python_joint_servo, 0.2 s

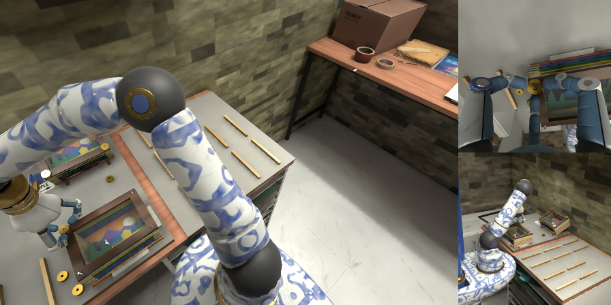R joints 3 38 59 97 -35 66 -162, 425 294 101, 0 0 -100, -66 -75 0, 30, tips 0 -23 133, 20 12 132, -20 12 133. Torso joints 543. Base. Camera 0 103 663, 50 -40 -77, -63 -78 0
arm.servo_j([0.047, 0.662, 1.030, 1.690, -0.611, 1.151, -2.834])
arm.gripper.move(0.030)
arm.move_thumb(0.000, -0.023, 0.133)
arm.move_index(0.020, 0.012, 0.132)
arm.move_middle(-0.020, 0.012, 0.133)
torso.move(0.543)
base.move(0.000, 0.000, 0.000)

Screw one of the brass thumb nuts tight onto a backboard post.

arm.servo_j([0.047, 0.667, 1.035, 1.692, -0.621, 1.152, -2.866])
arm.gripper.move(0.021)
arm.move_thumb(0.000, -0.017, 0.133)
arm.move_index(0.016, 0.010, 0.132)
arm.move_middle(-0.016, 0.010, 0.133)
